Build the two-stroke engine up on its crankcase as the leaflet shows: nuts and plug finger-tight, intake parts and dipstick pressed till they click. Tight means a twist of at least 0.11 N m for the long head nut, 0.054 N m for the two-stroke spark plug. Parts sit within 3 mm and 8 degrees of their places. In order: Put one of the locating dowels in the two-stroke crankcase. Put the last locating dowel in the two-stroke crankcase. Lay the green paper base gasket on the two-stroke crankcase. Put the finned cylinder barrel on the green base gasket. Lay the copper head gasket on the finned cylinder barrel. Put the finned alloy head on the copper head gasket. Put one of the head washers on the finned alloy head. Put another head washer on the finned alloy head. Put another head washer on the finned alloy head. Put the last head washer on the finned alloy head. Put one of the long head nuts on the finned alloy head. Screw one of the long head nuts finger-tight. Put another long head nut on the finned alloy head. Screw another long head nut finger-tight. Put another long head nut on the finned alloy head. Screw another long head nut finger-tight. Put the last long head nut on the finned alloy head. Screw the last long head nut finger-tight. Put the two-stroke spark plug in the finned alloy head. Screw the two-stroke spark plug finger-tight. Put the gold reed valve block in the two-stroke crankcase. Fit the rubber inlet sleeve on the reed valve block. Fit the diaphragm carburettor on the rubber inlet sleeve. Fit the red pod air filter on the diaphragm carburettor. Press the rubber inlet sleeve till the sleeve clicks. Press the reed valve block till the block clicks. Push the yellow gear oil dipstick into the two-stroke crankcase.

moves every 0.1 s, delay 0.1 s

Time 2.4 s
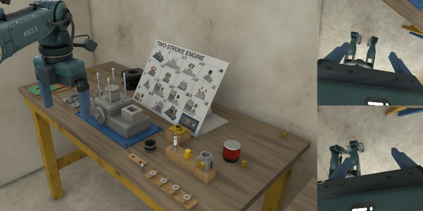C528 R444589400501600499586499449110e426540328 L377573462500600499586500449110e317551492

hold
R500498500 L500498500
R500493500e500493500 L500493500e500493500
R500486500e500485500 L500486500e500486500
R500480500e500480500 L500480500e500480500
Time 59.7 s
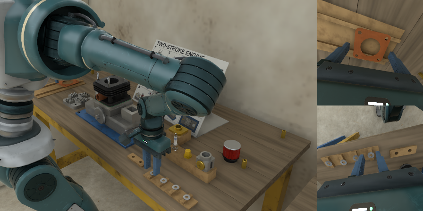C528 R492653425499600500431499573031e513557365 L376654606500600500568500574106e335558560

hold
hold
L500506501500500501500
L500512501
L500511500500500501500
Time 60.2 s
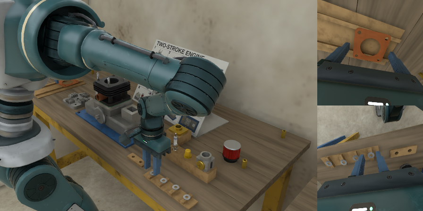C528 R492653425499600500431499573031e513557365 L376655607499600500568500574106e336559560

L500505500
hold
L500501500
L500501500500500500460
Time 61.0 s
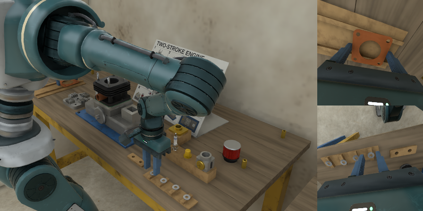C528 R492653425499600500431500573031e513557365 L376658607499600500568501574094e337560560

L500500500500500500490
L500500500500500500490
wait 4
L500490499
L502478497
L508466490
L516460480
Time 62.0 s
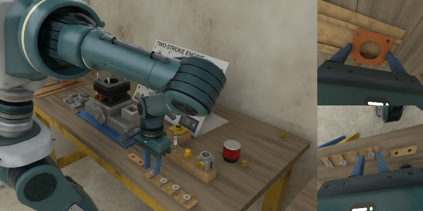C528 R492653425499600500431500573031e513557365 L377652606499600500568501574094e333556559

L523460471500501500500
L528463465
L530467462499501500500
L531470460
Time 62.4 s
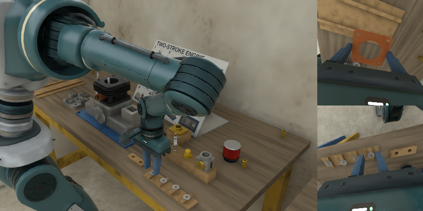C528 R492653425499600500431500573031e513557365 L387635593499600501568500573094e328553556

L532472459499501500500
L533474458
L534475458499501500500
L534476458499502500500e519496512
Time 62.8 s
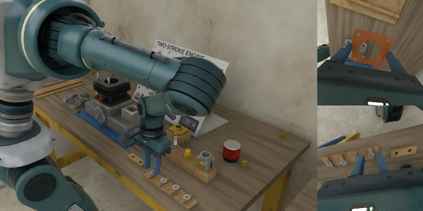C528 R492653425499600500431500573031e513557365 L401623575499600501569500572094e332552559

L533478458e525495513
L533479458e528500513
L534480457500501500500e534499515
L534481456e540497514
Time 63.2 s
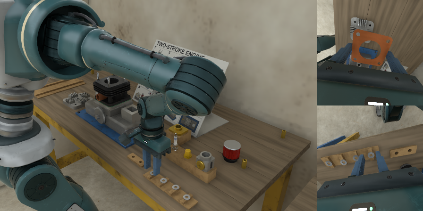C528 R492653425499600500431500573031e513557365 L416613557499600500570500571094e345551565

L534481457500501500500
L535483456499501499500
L535486455499502500500
L535488456
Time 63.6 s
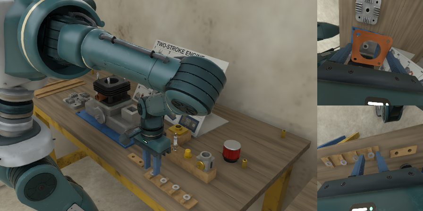C528 R492653425499600500431500573031e513557366 L431606538500600500571500570094e367550569

L533492459500501500500
L529498464500501499500e549496494
L520504474e532499495
L510508486
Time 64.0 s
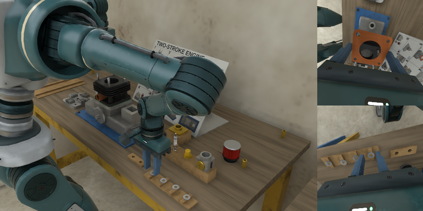C528 R492653425499600500431500573031e513557366 L445604521500600500573500569094e387549567

L504506495
hold
L500500500
hold
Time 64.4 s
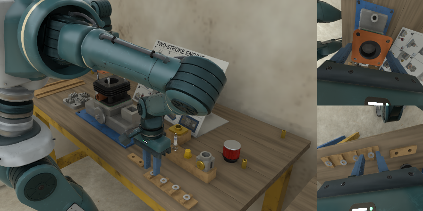C528 R492653425499600500431500573031e513557366 L447606519500600500573500569094e389550567

hold
L504500496
L508501491
L511501488
L511501489501500500500
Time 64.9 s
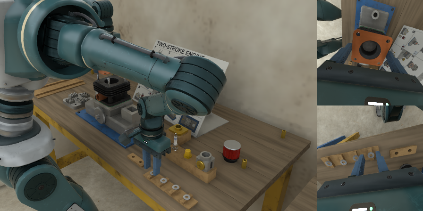C528 R492653425499600500431500573031e513557366 L450606516500600500573500569094e394551565

L507503493
L503505497
hold
L500501500
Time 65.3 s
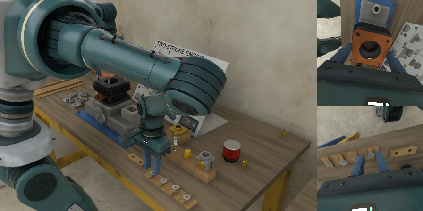C528 R492653425499600500431500573031e513557366 L452607514500600501573499569094e397551564

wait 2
L500502500
L500504500
L500508500
L500512500
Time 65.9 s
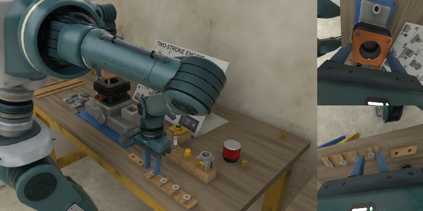C528 R492653425499600500431500573031e513557366 L452609514500600501573499569094e397552564

L500515500
L500516500
L500513500
L500508500
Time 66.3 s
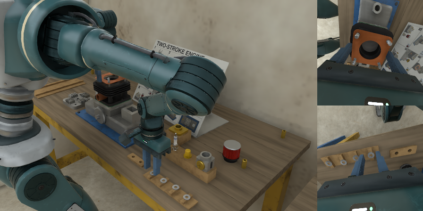C528 R492653425499600500431500573031e513557366 L452615514500600501573499569094e397556564

hold
L500501500
hold
hold
L500500500500499500514
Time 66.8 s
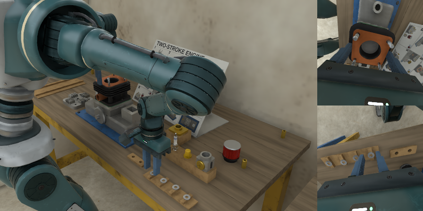C528 R492653425499600500431500573031e513557366 L452617514500600501573499569094e397556564

L500500500500499500510
L500501500500500500500
hold
L500500500
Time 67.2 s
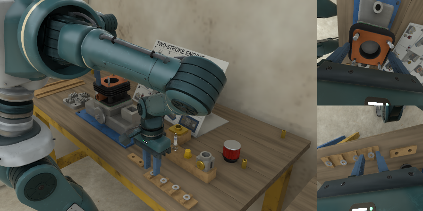C528 R492653425499600500431500573031e513557366 L452617514500600501572500569104e397556564

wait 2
L499490500
L498479501
L493471506
L485470513500499500506
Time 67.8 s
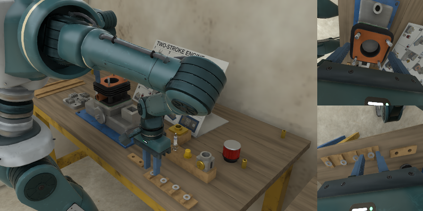C528 R492653425499600500431499573031e513557366 L451611515500600501572499569104e395553565

L474480522
L465495530
L459510535499499500500
L457522536499498500500
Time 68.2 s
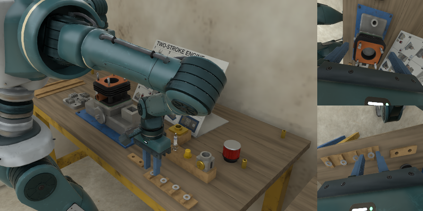C528 R492653425499600500431499573031e513557366 L439605525501600501572499570110e374551569

L459530535
L461534533500499500500e445505491
L463538532
L465541531500498500500
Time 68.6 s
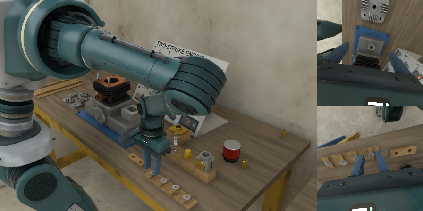C528 R492653425499600500431499573031e513557366 L419620542501600500570500571110e349554566

L468544528
L471546525
L476546520500499500500
L482543515
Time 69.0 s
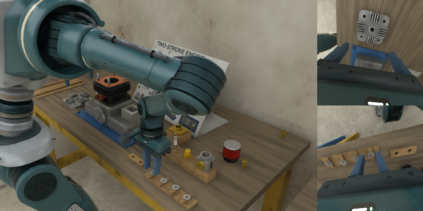C528 R492653425499600500431499573031e513557366 L407637551500600500569500572110e337557561

L490533509
L496521504
L499509501
L500503500
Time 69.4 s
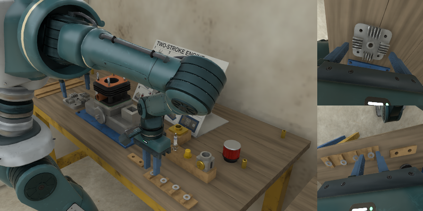C528 R492653425499600500431500573031e513557366 L403650555500600500569500573110e338560561

hold
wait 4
L501499500
hold
hold
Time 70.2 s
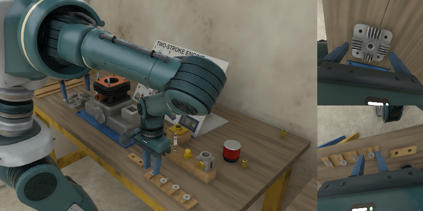C528 R492653425499600500431500573031e513557366 L403650555500600500569500573110e338560561

hold
L500503500501500501500
L499506501
L499507501501499501500
L499506501
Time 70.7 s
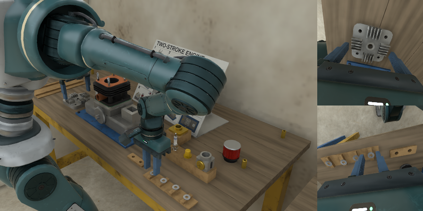C528 R492653425499600500431499573031e513557366 L403652555499600501568500573110e339561561

hold
L500501500
hold
hold
L500503500
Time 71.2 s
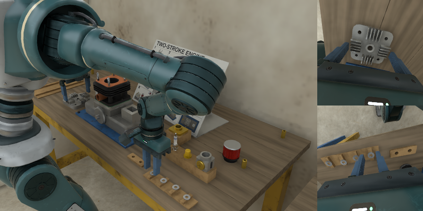C528 R492653425499600500431500573031e513557366 L403653555499600501568500573110e339561561

L500506500
L500513500
L500517500
L500513500
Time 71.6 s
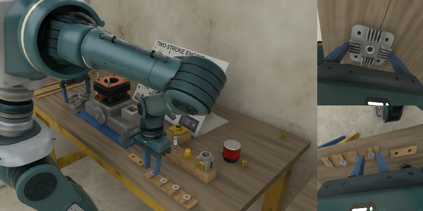C528 R492653425499600500431500573031e513557366 L403657555499600501568500573110e341563562

L500507500
hold
hold
L500500500500500500460
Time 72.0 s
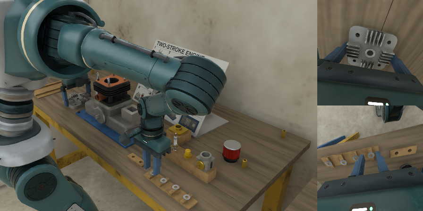C528 R492653425499600500431500573031e513557366 L403660555499600501568500573110e342564562

L500500500500500500460
L500500500500500500460
L500500500500500500490
L500500500500500500490
L500500500500500500490
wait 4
L500490500
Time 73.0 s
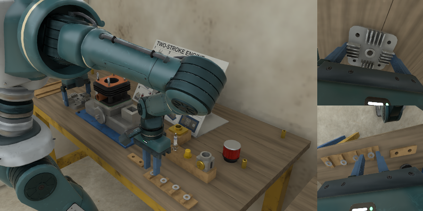C528 R492653425499600500431500573031e513557366 L403660555499600501568500573108e342564562

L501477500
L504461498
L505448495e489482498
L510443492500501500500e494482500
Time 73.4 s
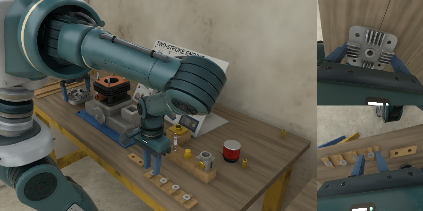C528 R492653425499600500431500573031e513557366 L404645554499600501568500573108e338559561

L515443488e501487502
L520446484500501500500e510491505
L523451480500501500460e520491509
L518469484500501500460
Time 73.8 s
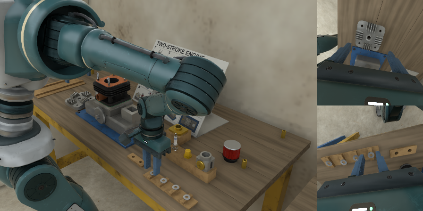C528 R492653425499600500431500573031e513557366 L411624549499600501569499573098e341553563

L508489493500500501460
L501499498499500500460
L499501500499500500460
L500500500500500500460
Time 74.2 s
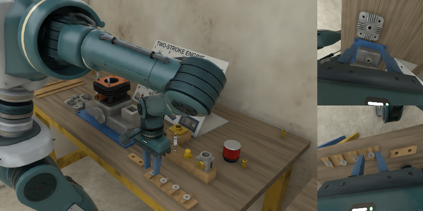C528 R492653425499600500431500572031e513557365 L414619546500600501569500572065e343553564

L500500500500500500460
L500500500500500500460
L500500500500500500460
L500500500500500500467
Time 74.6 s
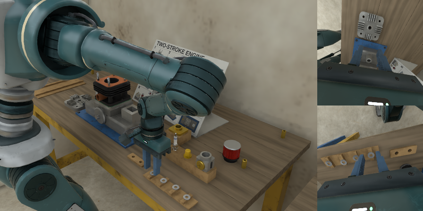C528 R492653425499600500431500573031e513557365 L414619546499600501569500572029e343553564

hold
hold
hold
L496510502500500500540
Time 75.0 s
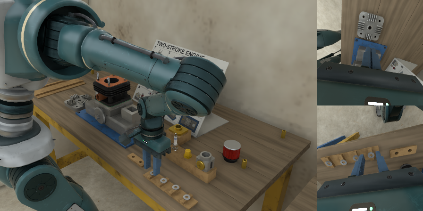C528 R492653425499600500431500573031e513557365 L414619546499600501569500572000e343553564

L493522504500500500540
L489537507499500499540
L487548508499500499540
L487552507500500500540
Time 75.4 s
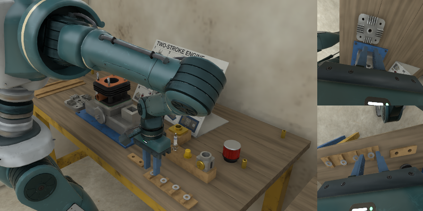C528 R492653425499600500431499573031e513557365 L411631548500600500569500572025e340557562

L489547507500500500540
L492535505500500499540
L496521502500500499540
L498510501500500500540
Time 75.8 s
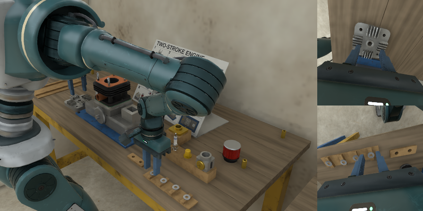C528 R492653425499600500431500573031e513557365 L406649550500600500569500572061e340561562

L499503501500500500540
L500500500500500500536
hold
hold
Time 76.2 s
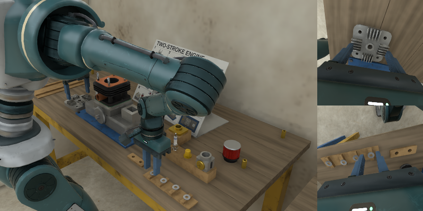C528 R492653425499600500431500573031e513557365 L406650551500600500569500572097e341561562

hold
hold
hold
L500503500
L501506499501501501500
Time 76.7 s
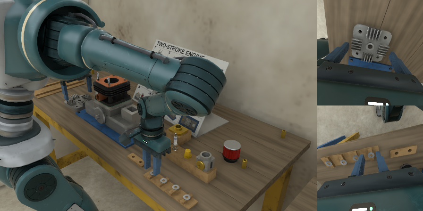C528 R492653425499600500431500573031e513557365 L406650551500600500569500572110e341561562

L501507499
L500505500
L499503500
hold
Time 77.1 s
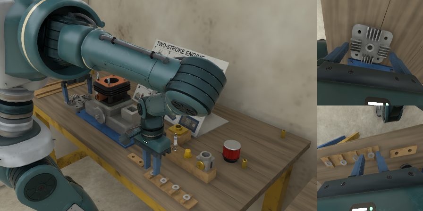C528 R492653425499600500431499573031e513557365 L406653550499600501570500572110e342563562

hold
hold
L501502500
L501504500
L500507500e504499502
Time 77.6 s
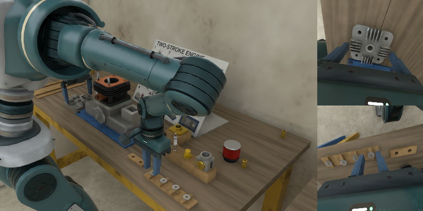C528 R492653425499600500431500573031e513557365 L406654550499600501570500571110e343563562

L500510500
L500512501
L500513500
L500510500
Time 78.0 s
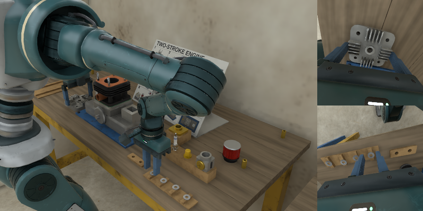C528 R492653425499600500431500573031e513557365 L406658550499600501570500572110e345564563

hold
L500501500
L500500500500499500460
L500500500500499500460
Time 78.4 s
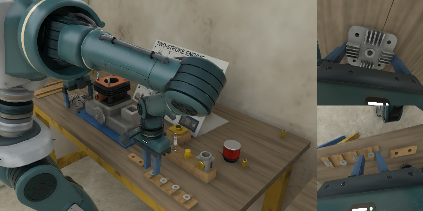C528 R492653425499600500431499573031e513557365 L406660550499600501570500572110e345565563

L500500500500500500460
L500500500500500500490
L500500500500500500490
L500500500500500500490
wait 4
L500490500
L501478500
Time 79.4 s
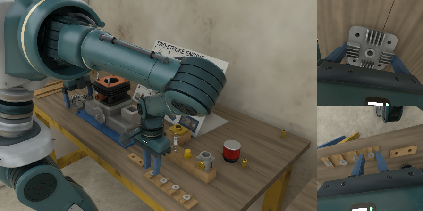C528 R492653425499600500431500573031e513557365 L406660550499600500569501572108e345564563

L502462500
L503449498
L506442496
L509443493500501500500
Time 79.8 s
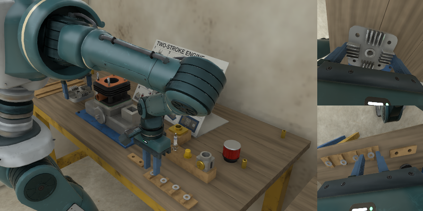C528 R492653425499600500431500573031e513557365 L407642550499600501569500572108e339558562

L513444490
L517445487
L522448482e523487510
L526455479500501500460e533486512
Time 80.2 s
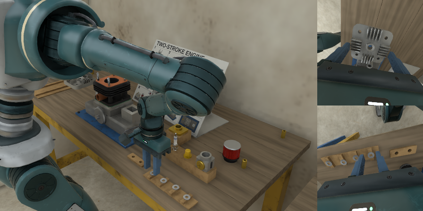C528 R492653425499600500431500573031e513557365 L413619545500600501570500572098e344553564

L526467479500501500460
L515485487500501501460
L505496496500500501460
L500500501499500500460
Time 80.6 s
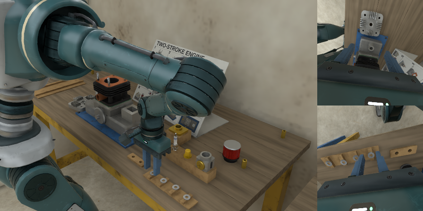C528 R492653425499600500431499573031e513557365 L422607538499600501571500571073e354550567

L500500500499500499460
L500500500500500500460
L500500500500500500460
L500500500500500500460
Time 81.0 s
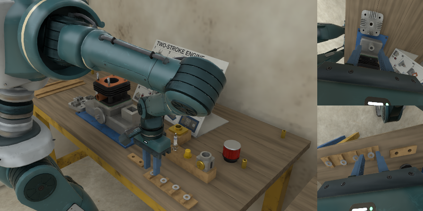C528 R492653425499600500431499573031e513557365 L422607538499600500571500571037e353550567

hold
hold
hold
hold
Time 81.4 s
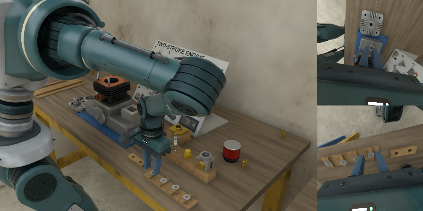C528 R492653425499600500431499573031e513557365 L422607538499600500571500571001e353550567

L497509502499499499540
L494521505499499499540
L490535508498499498540
L489546510498498498540
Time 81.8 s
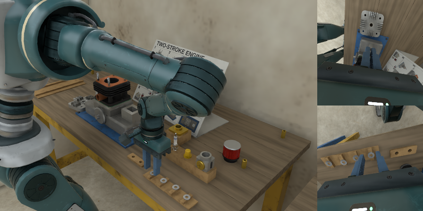C528 R492653425499600500431499573031e513557365 L420613540500600499570500571013e349553566

L487554511498498498540
L487556510498498497540
L488551509498498497540
L490544508498498498540
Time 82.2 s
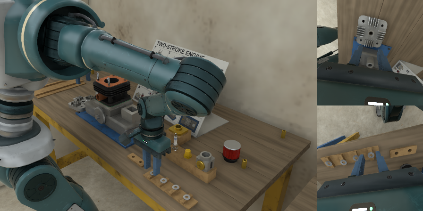C528 R492653425499600500431499573031e513557365 L414636544504600496568501573049e343559563

L494532505499499499540e501504500
L497519503500499499540e503503500
L500508502500500499539
L499503500500500500500
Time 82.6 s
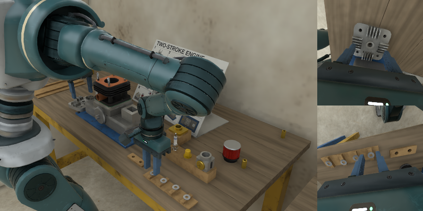C528 R492653425499600500431499573031e513557365 L412648546505600495567501574085e343561563

L500500500
hold
hold
hold
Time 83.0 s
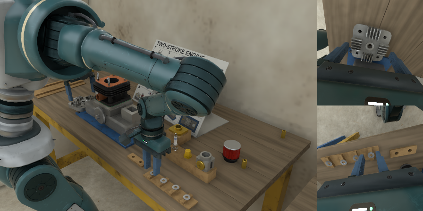C528 R492653425499600500431500573031e513557365 L412649546505600495567501574110e343562563

L500503499
L500507499
L500508499
L500506500
